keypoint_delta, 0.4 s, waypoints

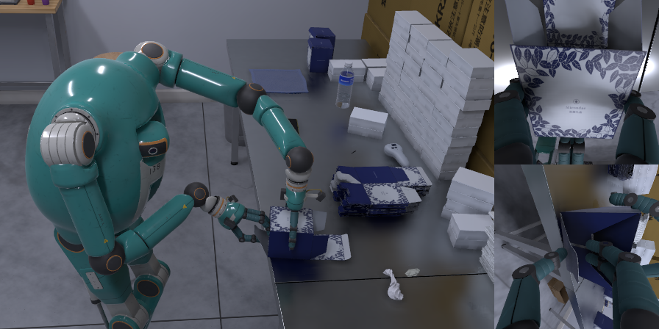R 94 1097 1293, 84 54 -5, 54 -84 -2, 27, tips 0 -23 146, 12 22 147, -12 21 147. L 174 1062 1287, -1 100 1, -5 1 -100, 126, tips 0 73 146, 12 -72 147, -12 -74 147. Base. Camera 1894, 2 55 83, 100 -4 0

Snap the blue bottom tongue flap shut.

R483486501522477500515453501t500494500i500505500m500506500 L500502501500500509499501489t500497502i500504502m500504502 B500500500
